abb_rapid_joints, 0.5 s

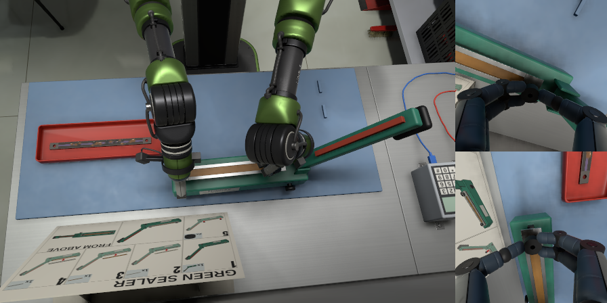R joints -9 21 79 -7 -60 -169, 662 -145 958, 0 0 -100, -100 2 0, 16, tips 0 -17 128, 12 16 130, -12 16 130. L joints -18 45 38 -32 -107 -56, 657 93 959, -1 0 -100, -33 94 0, 15, tips 0 17 129, 12 -16 129, -12 -15 130. Torso joints 757. Base. Camera 877 -109 1756, -31 9 -95, 10 99 6
T_ROB_R: MoveAbsJ [-8.7,21.0,78.8,-7.3,-60.3,-168.8], vmax, fine, tool0;
T_ROB_R: g_MoveTo 15.8;
T_ROB_R: Set_thumb [0.0,-16.7,128.2];
T_ROB_R: Set_index [11.5,16.3,130.1];
T_ROB_R: Set_middle [-11.5,16.1,130.1];
T_ROB_L: MoveAbsJ [-18.0,45.2,38.1,-32.4,-107.4,-56.0], vmax, fine, tool0;
T_ROB_L: g_MoveTo 15.5;
T_ROB_L: Set_thumb [0.0,17.4,129.0];
T_ROB_L: Set_index [11.5,-15.7,129.1];
T_ROB_L: Set_middle [-11.5,-14.6,129.8];
Set_torso [756.9];
Set_base [0.0,0.0,0.0];

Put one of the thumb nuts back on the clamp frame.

T_ROB_R: MoveAbsJ [-8.6,20.8,77.6,-7.3,-58.9,-168.7], vmax, fine, tool0;
T_ROB_R: g_MoveTo 1.1;
T_ROB_R: Set_thumb [0.0,-8.5,124.1];
T_ROB_R: Set_index [11.5,7.9,126.2];
T_ROB_R: Set_middle [-11.5,7.8,126.2];
T_ROB_L: MoveAbsJ [-18.1,46.1,34.8,-32.0,-105.4,-54.6], vmax, fine, tool0;
T_ROB_L: g_MoveTo 0.7;
T_ROB_L: Set_thumb [0.0,8.6,124.3];
T_ROB_L: Set_index [11.5,-6.9,124.7];
T_ROB_L: Set_middle [-11.5,-9.6,127.7];
Set_base [-0.2,0.0,0.0];
